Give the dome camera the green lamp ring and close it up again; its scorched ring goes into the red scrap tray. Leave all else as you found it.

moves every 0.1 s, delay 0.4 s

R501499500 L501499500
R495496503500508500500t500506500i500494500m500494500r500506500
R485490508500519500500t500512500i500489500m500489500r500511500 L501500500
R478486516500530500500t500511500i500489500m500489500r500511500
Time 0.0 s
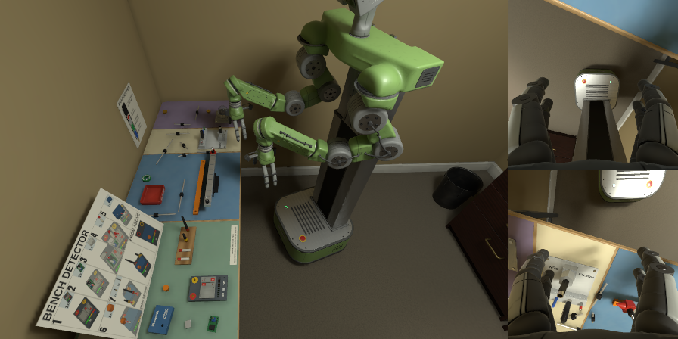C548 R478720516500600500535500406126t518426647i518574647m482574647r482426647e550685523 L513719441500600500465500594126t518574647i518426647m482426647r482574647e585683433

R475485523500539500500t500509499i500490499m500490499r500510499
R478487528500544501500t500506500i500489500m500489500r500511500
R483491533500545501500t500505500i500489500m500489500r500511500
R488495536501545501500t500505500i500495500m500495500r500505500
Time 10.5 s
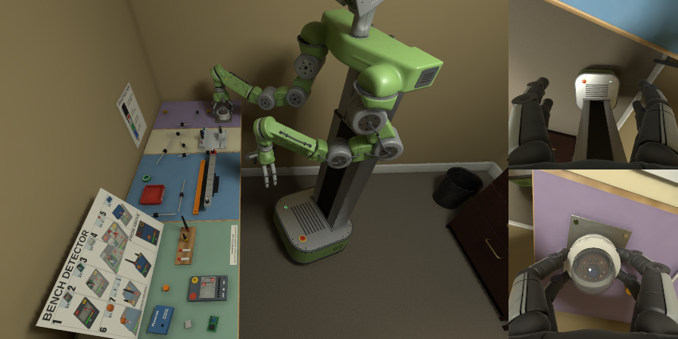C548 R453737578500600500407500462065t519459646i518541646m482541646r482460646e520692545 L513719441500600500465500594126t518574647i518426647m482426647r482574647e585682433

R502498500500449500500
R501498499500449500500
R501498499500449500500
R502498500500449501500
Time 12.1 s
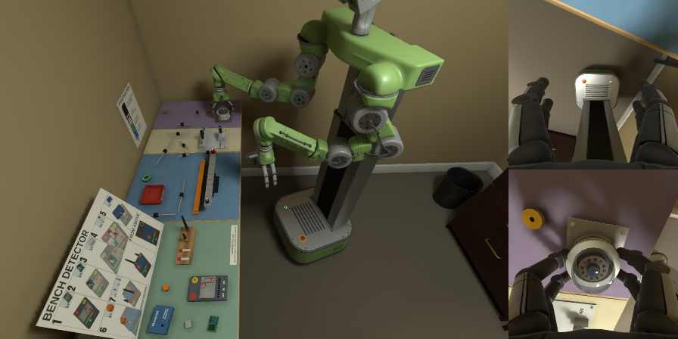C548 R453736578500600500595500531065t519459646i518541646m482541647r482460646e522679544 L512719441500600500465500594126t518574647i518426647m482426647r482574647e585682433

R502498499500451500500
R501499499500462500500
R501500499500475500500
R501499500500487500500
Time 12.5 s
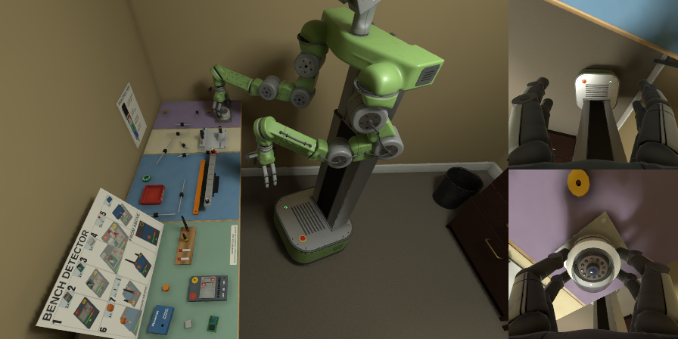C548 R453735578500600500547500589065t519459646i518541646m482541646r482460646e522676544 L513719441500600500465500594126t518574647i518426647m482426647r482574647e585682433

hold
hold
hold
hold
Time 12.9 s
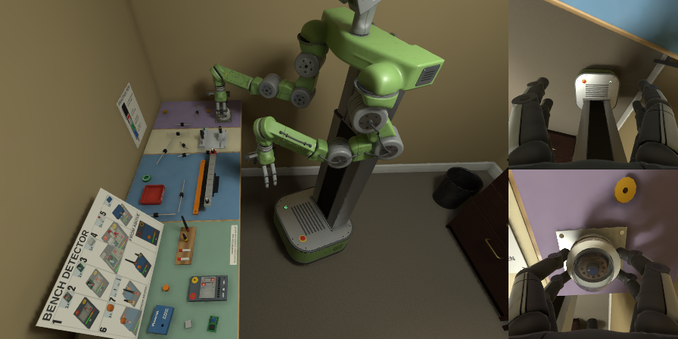C548 R453735578500600500498500600065t519459646i518541646m482541646r482460646e522673544 L512720441500600500465500594126t518574647i518426647m482426647r482574647e585682433

hold
R502498498
hold
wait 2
R501500500t500512499i500483498m500482498r500517498
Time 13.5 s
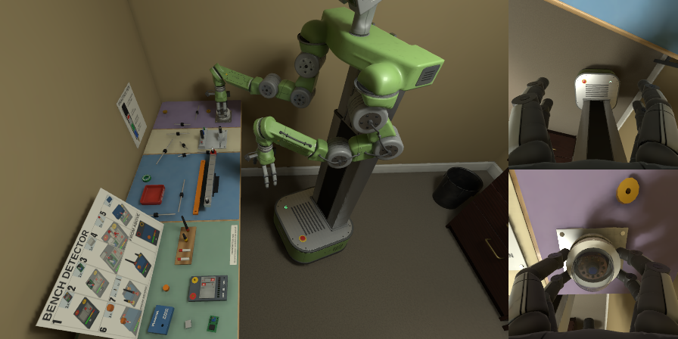C548 R453735578500600500497500600065t519459646i518541646m482541646r482460646e522673544 L513719441500600500465500594126t518574647i518426647m482426647r482574647e585682433

R501501500t500501500i500500501m500500501r500501500
Rt500499500i500501500m500501500r500499500
Rt500499500i500501500m500501500r500499500
R502497499500501500500t500498500i500501500m500501500r500498500
R502494499500504501500t500498500i500501500m500502500r500498500
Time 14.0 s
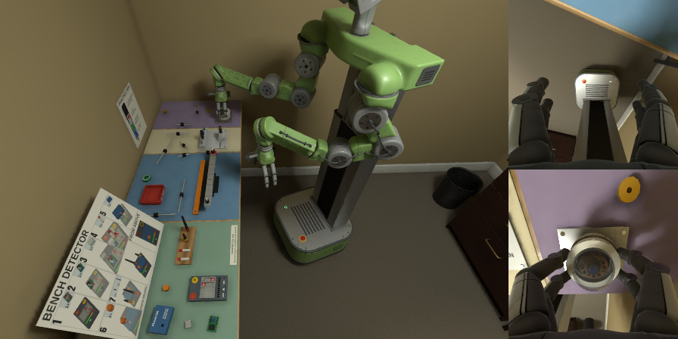C548 R453735578500600500497500600066t519459647i518541647m482541647r482459647e523673544 L513719441500600500465500594126t518574647i518426647m482426647r482574647e585682433

R501488499500515501500r500498500
R501483500500526500500m500501500r500499500
R501487500500530500500
R501495499500528500500t499503500i500498500m500498500r500503500
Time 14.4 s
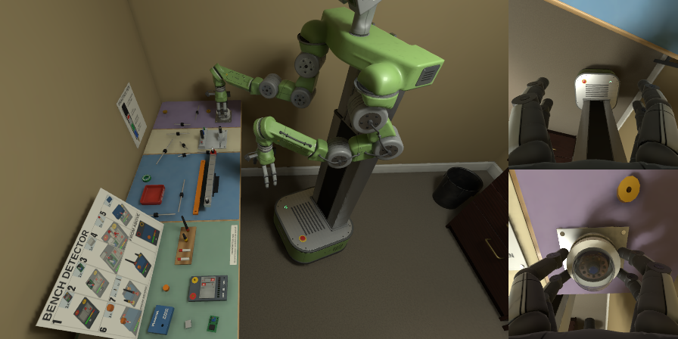C548 R453735578500600500498500600071t519456647i518544647m482544647r482457647e523673544 L513719441500600500465500594126t518574647i518426647m482426647r482574647e585682433

R501500499500517499500t499509500i500492500m500492500r500508500
R501499500500505500500t499512500i500488500m500489500r500512500
Rt500512500i500488500m500488500r500512500
Rt500512500i500488500m500488500r500512500
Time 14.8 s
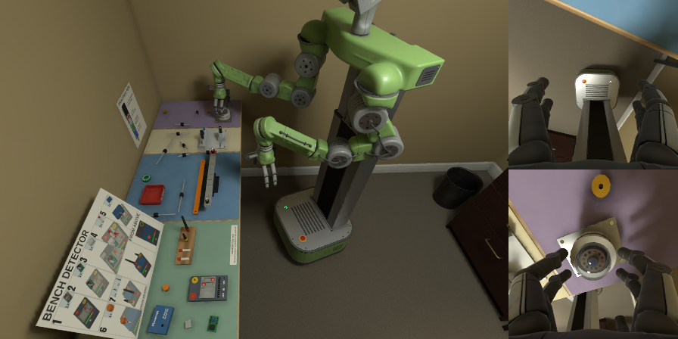C548 R453730578500600500535500594073t519456647i518544647m482545647r482456647e523673544 L513719441500600500465500594126t518574647i518426647m482426647r482574647e585682433

R501499499t500504500i500492500r500507500
Rt500507498i500488497m500490497r500510498
Rt500515495i500477492m500480493r500520493
Rt500521492i500470488m500473489r500529489
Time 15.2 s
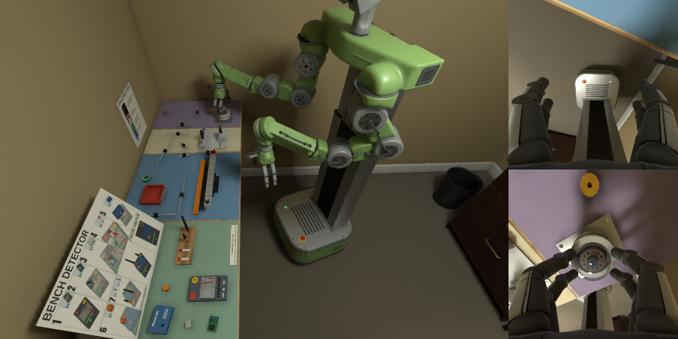C548 R454730578500600500544500590048t518469647i518533647m482533647r482468647e523674544 L513719441500600500465500594126t518574647i518426647m482426647r482574647e585682433

Ri500472490m500474491r500527490
Rm500476492
Rt500518494m500476492
hold
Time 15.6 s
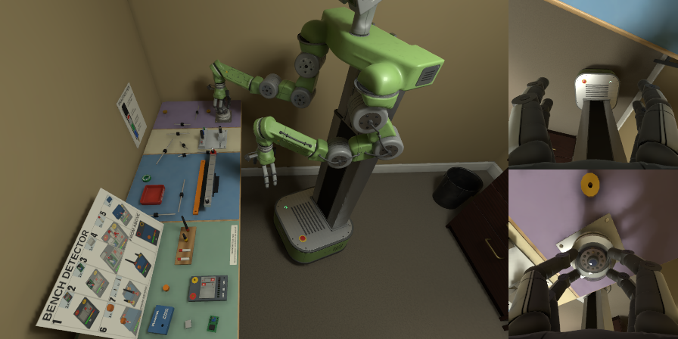C548 R453730578500600500543500590041t519471646i518529646m482528646r482472646e523674544 L513719441500600500465500594126t518574647i518426647m482426647r482574647e585682433

hold
hold
R502498500
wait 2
R502496500
R502494500
R502493500
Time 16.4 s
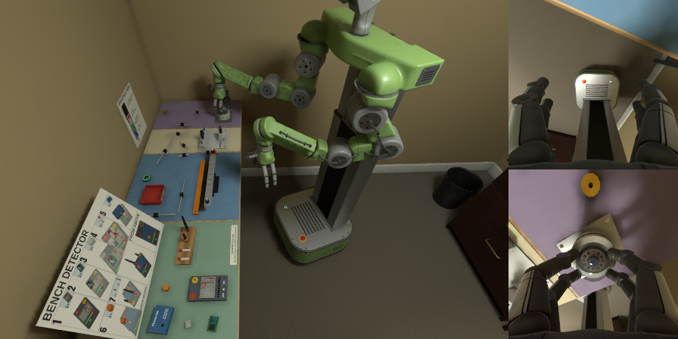C548 R453730578500600500543500590039t519473646i518528646m482527645r482473646e523674544 L512719441500600500465500594126t518574647i518426647m482426647r482574647e585682433

R502493500
R501493499
R501492500
R500481502
R499471507
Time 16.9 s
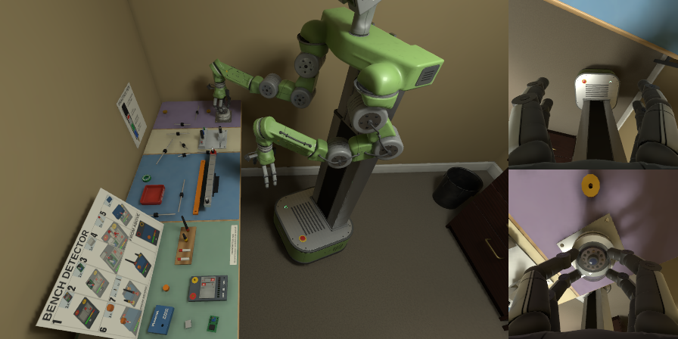C548 R454729578500600500543500590039t519473646i518528646m482527645r482473646e523673544 L512719441500600500465500594126t518574647i518426647m482426647r482574647e585682433

R497474523
R494484541
R492494550e479490532
R492503550e480496532 Le499500500
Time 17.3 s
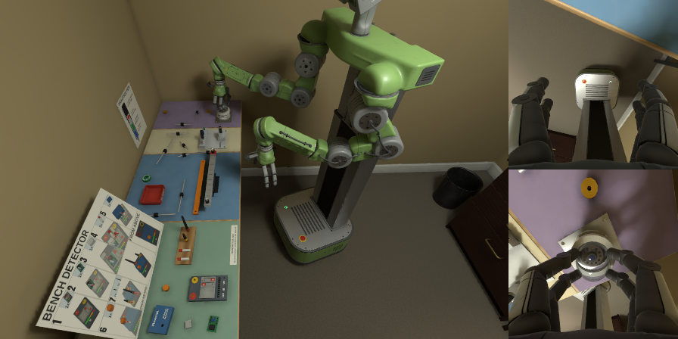C548 R454725579500600500543500590038t519473645i518527646m482527645r482474645e522671545 L513719441500600500465500594126t518574647i518426647m482426647r482574647e585682433

R495518538
R497530524
R500535510
R501533502
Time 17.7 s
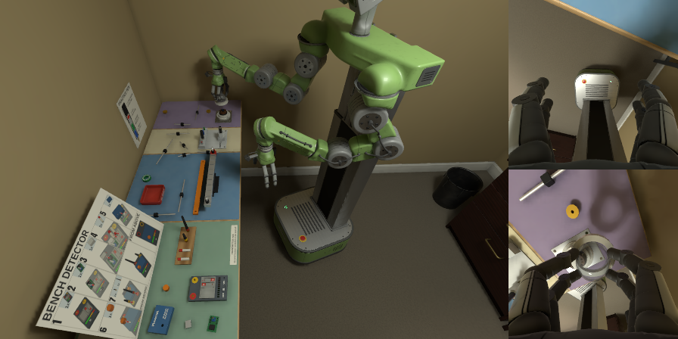C548 R450717594500600500543500590038t519473645i518527646m482527645r482474645e515664554 L513719441500600500465500594126t518574647i518426647m482426647r482574647e585682433

R501526498
R501517499
R501508499
Rt499514496i501480494m501482495r501519494
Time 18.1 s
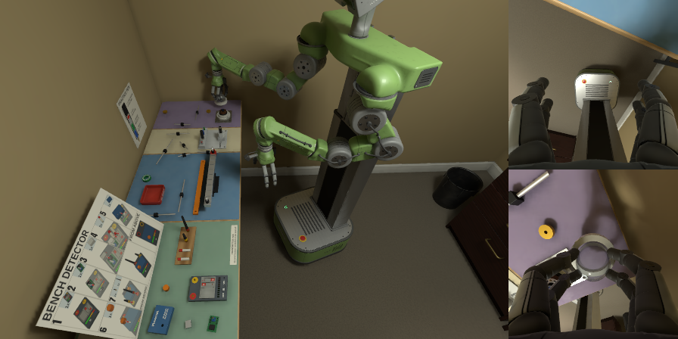C548 R448729606501600499543500590038t519473645i518527646m482527645r482474645e511667562 L513719441500600500465500594126t518574647i518426647m482426647r482574647e585682433

Rt500505499i500493499m500494499r500507499
Rt500499500i500501500m500501500r500499500
Rt500499500i500501500m500501500r500499500
Rt500499500i500501500m500501500r500499500
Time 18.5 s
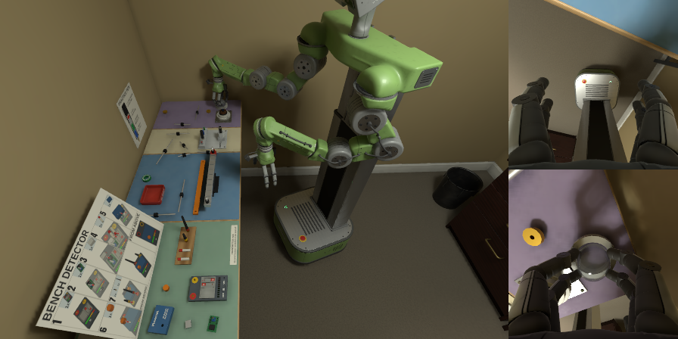C548 R448737606500600500543500590038t519473645i518527646m482527645r482474645e511671561 L513720441500600500465500594126t518574647i518426647m482426647r482574647e585682433

Rt500498500i500501500m500501500r500499500
Rt500495500i500504500m500505500r500495500
Rt499494500i500505500m500506500r500494500
Ri500505500r500494500
R502497499i500502500r500497500
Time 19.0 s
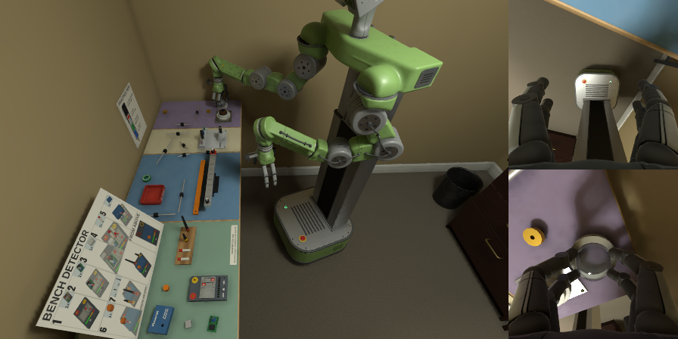C548 R448737606500600500543500590044t520470646i518531646m482530646r482471646e511671561 L513719441500600500465500594126t518574647i518426647m482426647r482574647e585682433

R502484500
R501469498500501500500t500502501i500497501m500498501r500502501
R502461491500506500500t500504501i500495501m500496501r500505501
R505464480500514500500t500504500i500495500m500495500
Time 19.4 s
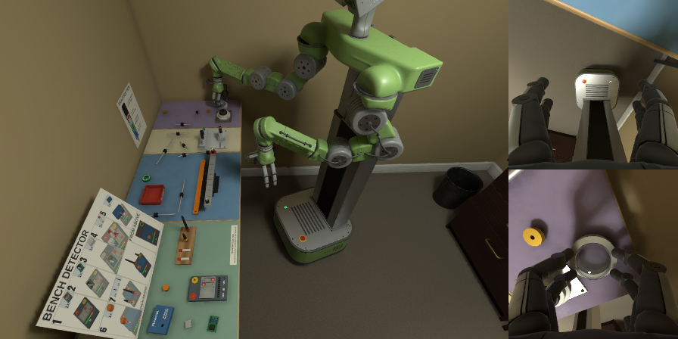C548 R448737606500600500543500590055t519464646i518536646m482535646r482465646e511671561 L513719441500600500465500594126t518574647i518426647m482426647r482574647e585682433

R508478465500526500500t500505500i500494500m500495500r500505500
R509492451499536499500t500505500i500495500m500495500r500506500
R510502447499540499500t500505500i500496500m500496500
R509507452500537499500t500504499i500494498m500494499r500506498
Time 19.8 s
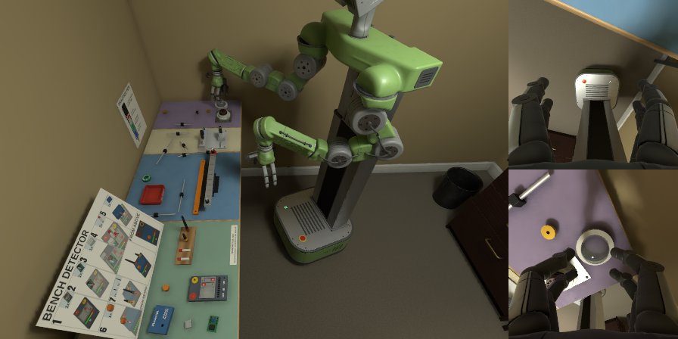C548 R448724603500600500549500587050t519467647i518532647m482533647r482467647e512667560 L513719441500600500465500594126t518574647i518426647m482426647r482574647e585682433

R507519469499524499500t500501500i500499500m500498500r500501500
R504528487499510500500
R502526497
R501517499
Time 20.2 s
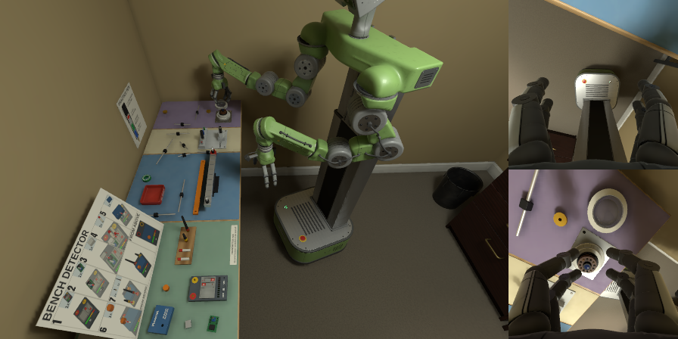C548 R452721584500600501586500551038t519473647i518527647m482528647r482473647e519673549 L513719441500600500465500594126t518574647i518426647m482426647r482574647e585682433

R501507499500500500500
R501501499t500503500i500496500m500497500r500503500
Rt500508500i500491500m500492500r500509500
Rt500512500i500487500m500488500r500512500
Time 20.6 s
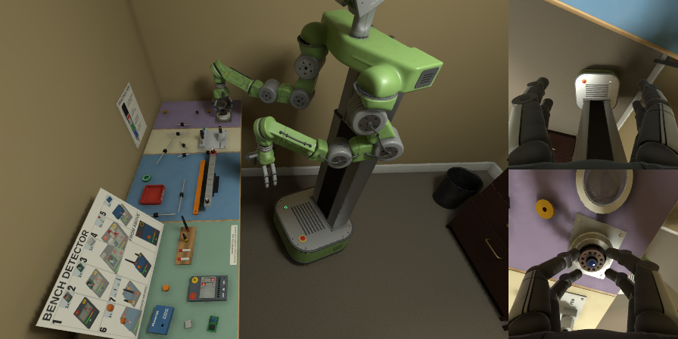C548 R454732578500600500593500538037t519473647i518526647m482526647r482474647e522681545 L513719441500600500465500594126t518574647i518426647m482426647r482574647e585682433

Ri500492500m500492500r500509500
Rt500503499i500494498m500495498r500505498
Rt500505497i500489495m500492496r500510495
Rt500506497i500489495m500491496r500511495
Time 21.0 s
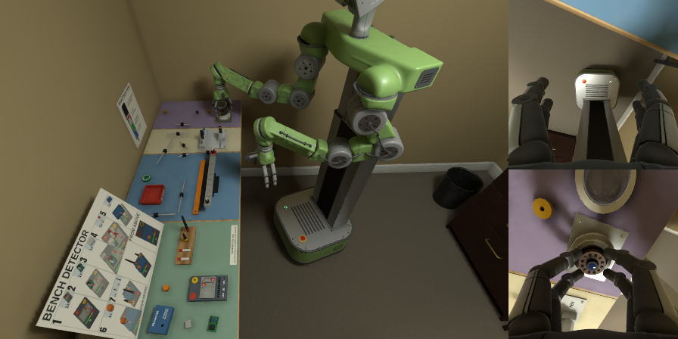C548 R454733578500600500593500538026t519479647i518521647m482521647r482479647e522682545 L513719441500600500465500594126t518574647i518426647m482426647r482574647e585682433

hold
hold
R501496499
R501494499
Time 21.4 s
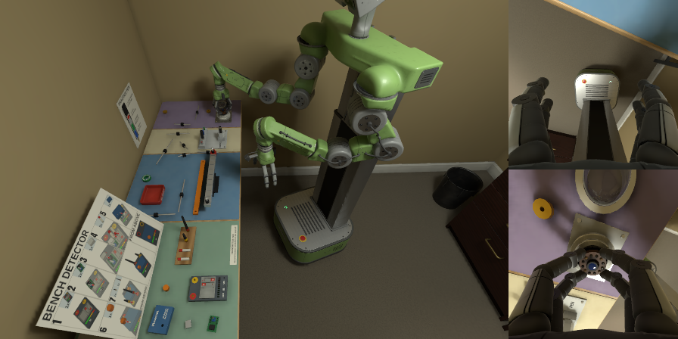C548 R453733578500600500593500538018t519483646i518517646m482517646r482482646e522682545 L513720441500600500465500594126t518574647i518426647m482426647r482574647e585682433

R501492499
R502492499
R502491500
R501488500 L501499497500499500500
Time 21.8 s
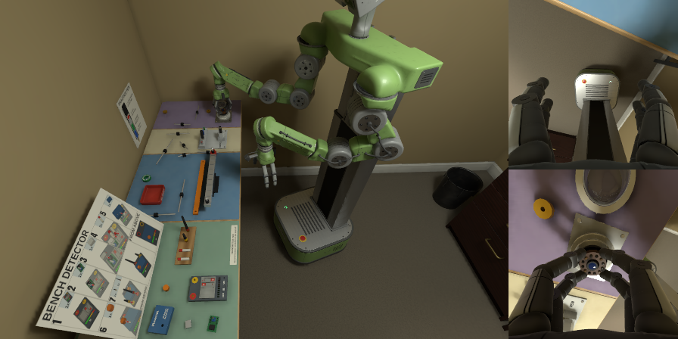C548 R453732578500600500593500538018t519483646i518517646m482517646r482483646e522682545 L513719441500600500465500594126t518574647i518426647m482426647r482574647e585682433

R501479499 L502499484500495500500
R502471496 L502499470500490500500
R502468489500503500500 L502500457500486500500
R503470479500506500500 L502500450500484500500
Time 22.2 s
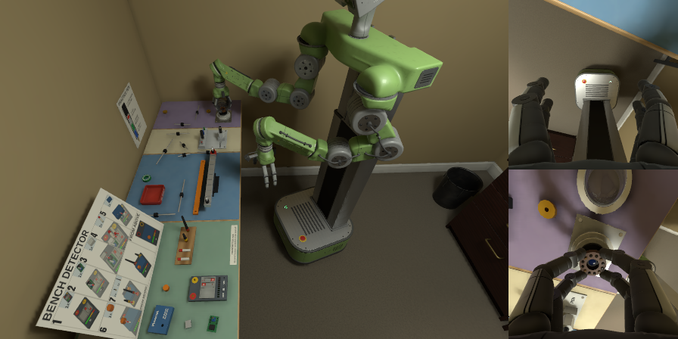C548 R453729578500600500593500538018t519483646i518517646m482517646r482482646e522680545 L512719441500600500465500594126t518574647i518426647m482426647r482574647e585682433

R504480465500511499500t499507497i500489496m500490497r500511496 L502500447500483500500
R504490452500515499500t499508497i500488496m500489496r500513495 L502500446499483500500
R504496446499517500500t499509496i500486494m500487495r500515494 L503500447499484500500
R505498446499517500500 L504499448499484501500
